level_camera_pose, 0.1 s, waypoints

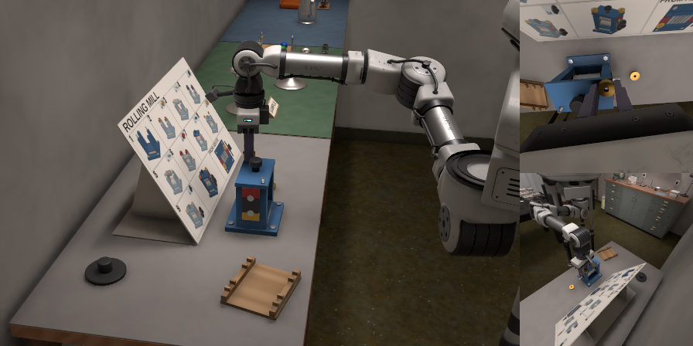R -18 639 1235, 1 100 0, 2 0 100, 27. Base. Camera 788, 1 49 87, 100 -1 0
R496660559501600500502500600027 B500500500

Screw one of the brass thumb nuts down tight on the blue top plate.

R495659559500600500549500587000
